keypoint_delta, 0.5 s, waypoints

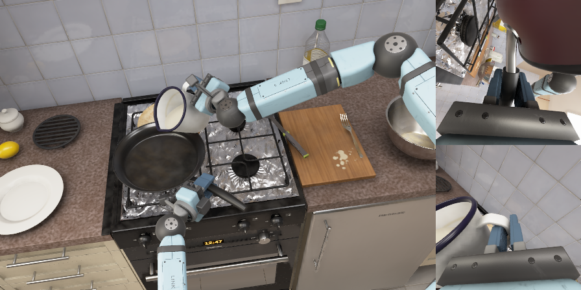R -112 671 834, -57 6 82, 58 -68 45, 10. L -88 850 614, 54 3 84, -14 -98 13, 24. Camera 998, -5 75 66, 100 7 0

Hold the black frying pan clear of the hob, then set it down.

R484492484509493507494501495 L501498499504521497496475503
